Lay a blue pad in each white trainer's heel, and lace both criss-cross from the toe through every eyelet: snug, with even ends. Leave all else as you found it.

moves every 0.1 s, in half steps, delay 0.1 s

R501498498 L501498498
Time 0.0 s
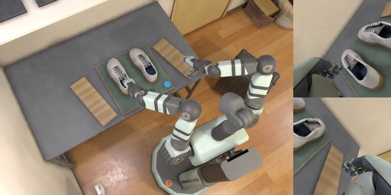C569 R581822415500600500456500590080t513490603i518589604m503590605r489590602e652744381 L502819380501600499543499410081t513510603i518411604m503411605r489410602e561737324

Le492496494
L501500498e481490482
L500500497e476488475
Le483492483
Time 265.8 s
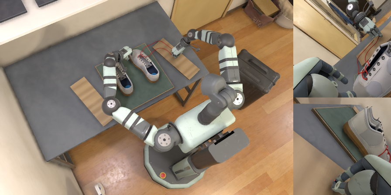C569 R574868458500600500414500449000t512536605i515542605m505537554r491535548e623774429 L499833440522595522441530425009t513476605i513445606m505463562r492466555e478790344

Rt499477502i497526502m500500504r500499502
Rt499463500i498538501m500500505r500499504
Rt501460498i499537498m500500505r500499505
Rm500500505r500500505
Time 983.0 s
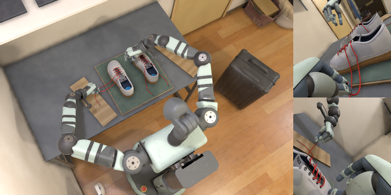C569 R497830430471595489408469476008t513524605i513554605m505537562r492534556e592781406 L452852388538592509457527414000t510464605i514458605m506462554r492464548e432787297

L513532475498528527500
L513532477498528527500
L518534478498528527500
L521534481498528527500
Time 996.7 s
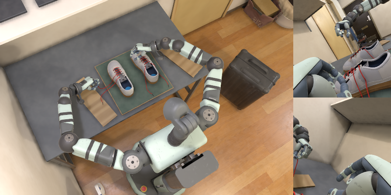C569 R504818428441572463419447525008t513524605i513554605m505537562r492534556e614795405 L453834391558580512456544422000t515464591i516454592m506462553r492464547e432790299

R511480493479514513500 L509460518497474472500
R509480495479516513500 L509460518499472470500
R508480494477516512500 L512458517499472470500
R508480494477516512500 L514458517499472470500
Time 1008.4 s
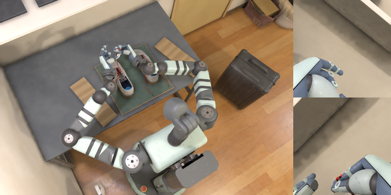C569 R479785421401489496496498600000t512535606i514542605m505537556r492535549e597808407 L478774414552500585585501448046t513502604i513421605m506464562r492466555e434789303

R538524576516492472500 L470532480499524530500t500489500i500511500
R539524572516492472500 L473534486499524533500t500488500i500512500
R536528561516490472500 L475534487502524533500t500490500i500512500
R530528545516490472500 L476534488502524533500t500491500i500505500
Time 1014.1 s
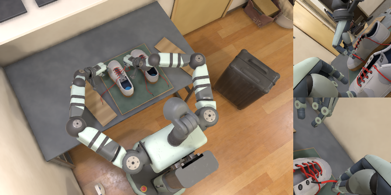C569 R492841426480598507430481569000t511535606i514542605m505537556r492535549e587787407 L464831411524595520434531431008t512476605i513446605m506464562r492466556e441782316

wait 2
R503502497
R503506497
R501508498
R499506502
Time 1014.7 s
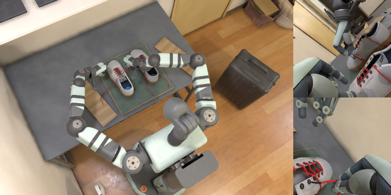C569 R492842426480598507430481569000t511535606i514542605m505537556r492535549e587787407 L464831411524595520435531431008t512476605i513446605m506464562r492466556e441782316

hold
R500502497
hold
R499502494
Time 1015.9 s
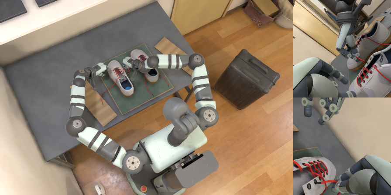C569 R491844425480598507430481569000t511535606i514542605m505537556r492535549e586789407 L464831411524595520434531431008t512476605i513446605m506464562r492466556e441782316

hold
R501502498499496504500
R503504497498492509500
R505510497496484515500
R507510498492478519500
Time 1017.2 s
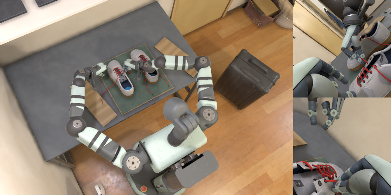C569 R490847422462592494428475565000t511535606i514542605m505537556r492535549e596796408 L464831411524595520435531431008t512476605i513446605m506464562r492466556e441782316

R507498495490526497500
R504498495494518498500
Re492508501
hold
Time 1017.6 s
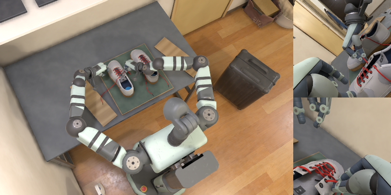C569 R491847421462592493441482579000t511535606i514542605m505537556r492535549e593795408 L464831411524595520435531431008t512476605i513446605m506464562r492466556e441782316

hold
R501498498 L501498498
hold
hold
R499496494
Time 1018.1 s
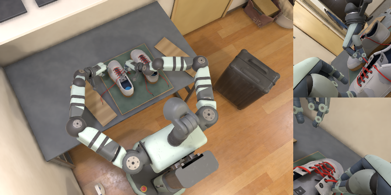C569 R491847421462592493442482579000t511535606i514542605m505537556r492535549e593796408 L464831411524595520435531431008t512476605i513446605m506464562r492466556e441782316

R496496492
hold
R498498496t502510498i501493498
Rm500500501r500500501
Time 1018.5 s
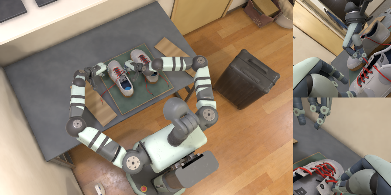C569 R491847420462592493442482579000t511535606i514542605m505537556r492535549e592796408 L464831411524595520434531431008t512476605i513446605m506464562r492466556e441782316

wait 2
Rr500499501
Rt502504499i501497499m500500502r500499502
Rt502496500i500504500m500500504r500499503
Rt502491499i499509500m500500505r500499504
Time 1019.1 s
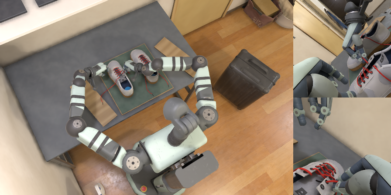C569 R490847420462592493442482579000t511536605i514543606m505537558r492534551e592796408 L464831411524595520434531431008t512476605i513446605m506464562r492466556e441782316

hold
Rt501492499r500500502
Rt501493499
Rt501495500
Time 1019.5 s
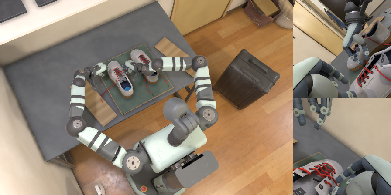C569 R490847420462592493442482579003t512528604i513551605m505537562r492534555e592796408 L464831411524595520434531431008t512476605i513446605m506464562r492466556e441782316

R503498497t501496500
R504490498
R506482499
R506474499501502498500t500501501
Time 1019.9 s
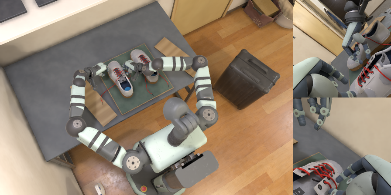C569 R491846420462592493442482579008t513524604i513552605m505537562r492534555e592795408 L464831411524595520434531431008t512476605i513446605m506464562r492466556e441782316

R505474497501502496500t500502501
R498476490505504488500t500503500
R489484485507506479500
R481488482512508473500
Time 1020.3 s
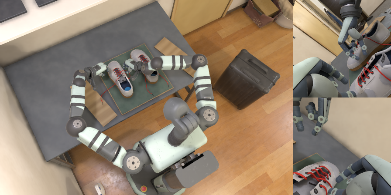C569 R491841419467594496443483580006t513526605i513552605m505537562r492534555e590791408 L464831411524595520434530431008t512476605i513446605m506464562r492466556e441782316

R481492479513508469500
R479492478514510467500
R479494478514510467500e399452453
R481494479513510469500e404450444
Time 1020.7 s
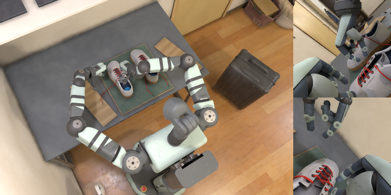C569 R487841416488599505445489583005t513527604i513552605m505537562r492534555e573783403 L464831411524595520435531431008t512476605i513446605m506464562r492466556e441782316

R484496482511508471500e413460441
R489502485509506479500e437476453
R495508491506504489500e462490471
R501508498
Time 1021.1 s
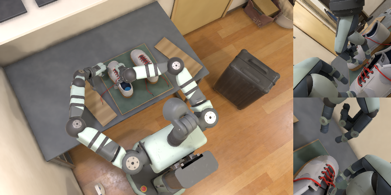C569 R484841413507599513447493585005t513527604i513552605m505537562r492534555e556774392 L464831411524595520435531431008t512476605i513446605m506464562r492466556e441782316

hold
R503500500500500500500
hold
hold
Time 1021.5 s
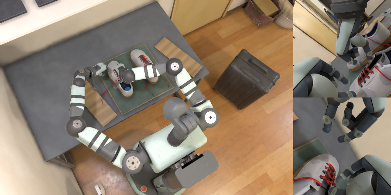C569 R484842413507599513448493585005t513527604i513552605m505537562r492534555e554774391 L464831411524595520434531431008t512476605i513446605m506464562r492466556e441782316

R503500497502498494500t499500500i500498500
R501504496506498489500i500499500e477494478
R498508493511496480500t500504499i501494498m500500499r500500499e458490460
R496512492517496473500t500500501i500499500m500499500r500500501e445492444
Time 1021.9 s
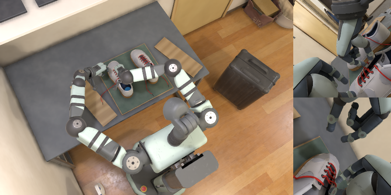C569 R484843412513598516447493584004t513527604i513550605m505537562r492534555e552773389 L464831411524595520435531431008t512476605i513446605m506464562r492466556e441782316

R496514492518494468500t500499500e439498436
R495516493517494470500t500503499i500497499m500500499r500500499e446504437
R500516497512496479500t500502500i500501500m500500501r500500499e459512456
R504516501509498486500m500500501r500499500e475516474
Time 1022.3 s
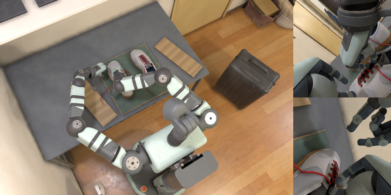C569 R483846411532590528442496581001t513529604i514547605m505536561r492534555e540772377 L464831411524595520435531431008t512476605i513446605m506464562r492466556e441782316

R506514505m500500501r500500501e488514490
R504512508
R504512508
R506514505
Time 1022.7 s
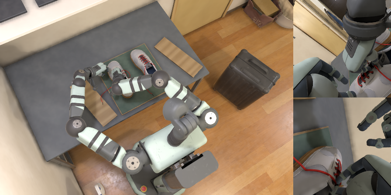C569 R484849413536588530441496581001t513529604i513550605m505536563r492534556e537774374 L464831411524595520434531431008t512476605i513446605m506464562r492466556e441782316

R509512505
R509510502
R507506501
hold
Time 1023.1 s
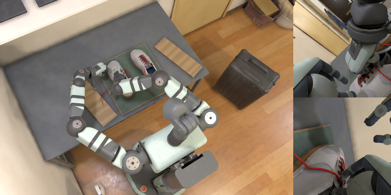C569 R484851414535588530441496581001t513529604i513550605m505536563r492534556e538775375 L464831411524595520435531431008t512476605i513446605m506464562r492466556e441782316

R503500500
hold
Rt500502500i500499500
Rt500505500i500496500
R504500498
Rt500505500i500496500
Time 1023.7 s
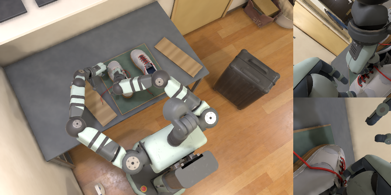C569 R485852414535588530441496581000t513531605i513548605m505536563r492534556e538776375 L464831411524595520435531431008t512476605i513446605m506464562r492466556e441782316

Rt500505500i500496500
R503498500497498503500t500505500i501496500
R501496498494496508500t500506500i501495499
R501492498490492512500i501494498
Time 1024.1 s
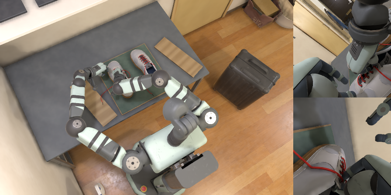C569 R485852414535589530441496581000t512536605i514545606m505536563r492534556e538775376 L464831411524595520435531431008t512476605i513446605m506464562r492466556e441782316

R501488496486490517500i500495499
R503486497482486522500t501509497i501490497m500500498r500500498
R503488497480484525500t501510496i502489496m500500497
R503490500480484525500t501511496r500500497
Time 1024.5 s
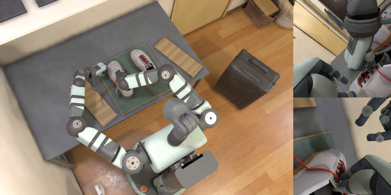C569 R484850413522595523436497577000t512536605i514544606m505537562r492534555e546771383 L464831411524595520435531431008t512476605i513446605m506464562r492466556e441782316

R503490500478486526500m500500497
R503490500478488526500m500500497r500500498
R504490498479488529500r500500498
R504490498480492530500m500500497r500500498
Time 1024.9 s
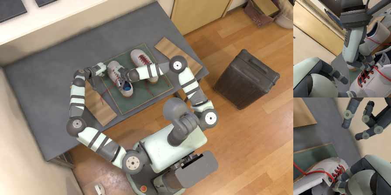C569 R483848413503599510429495570000t512536605i514543606m505537558r492534552e560769393 L464831411524595520435531431008t512476605i513446605m506464562r492466556e441782316

R504490498482494532500r500500498
R501490498483496533500m500500498r500500498
R501492498483498533500r500501498
R500490497485500534500e557540529
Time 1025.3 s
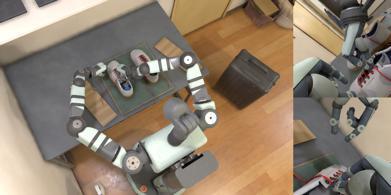C569 R483847412483599498427489568000t512536605i514543606m505537555r492534550e574773400 L464831411524595520435531431008t512476605i513446605m506464562r492466556e441782316

R501490496486500533500t502511497
R501488496488502534500r500501499
R499490494489502532500
R501492496491502524500
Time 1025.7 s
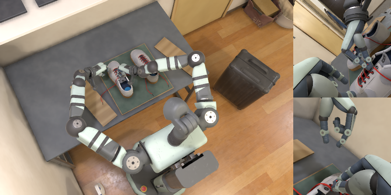C569 R482844411458590488432478570000t511536605i514543606m505537555r492535548e585780405 L464831411524595520434531431008t512476605i513446605m506464562r492466556e441782316

R503494497496502515500m500500499
hold
R501500498499500502500
hold
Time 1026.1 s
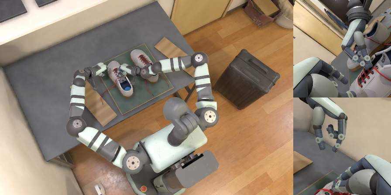C569 R482843411447583485436472572000t511537605i514543606m505537554r492536548e589784407 L464831411524595520435531431008t512476605i513446605m506464562r492466556e441782316

hold
R503494497497502503500
R503488497494506508500
R503480500487512515500
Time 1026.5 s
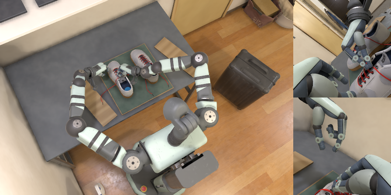C569 R481842411446583484437473572000t511537605i514543606m505537554r492536548e590784407 L464831411524595520435531431008t512476605i513446605m506464562r492466556e441782316

R503474500482516522500
R504470498478520523500
R504470498477520525500
R504466498477520528500
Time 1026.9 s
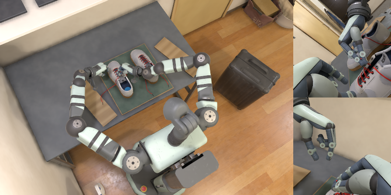C569 R481837411434573481448474582000t511537605i514543606m505537554r492536548e593786407 L464831411524595520434531431008t512476605i513446605m506464562r492466556e441782316

R504462498477520528500e516522503
R506452499477520525500e514514501
R507440501477520525500e516502500
R510418503478520523500e515482497
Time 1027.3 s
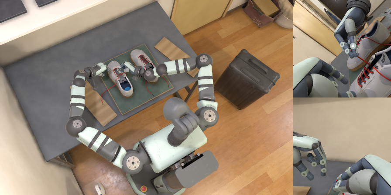C569 R482829411419556481466481592000t511537605i514543606m505537554r492536548e597789408 L464831411524595520434531431008t512476605i513446605m506464562r492466556e441782316

R513398506482518522500e518466494
R516388508483516520500e516460493
R518386507482516519500e513454490
R516386506482516519500e506454489
